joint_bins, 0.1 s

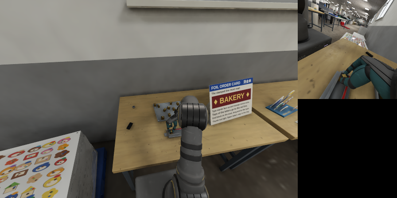R joints 11 32 -18 96 33 91 -119, 372 -72 42, -39 2 -92, 6 100 -1, 3, tips 12 29 104, 13 50 105, 5 38 52. Torso joints 462. Base. Camera 24 143 626, 76 -14 -63, -18 -98 0

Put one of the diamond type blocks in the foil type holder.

128 128 128 128 128 128 128 0 128 128 128 128 128 128 128 128 128 128 128 128 128
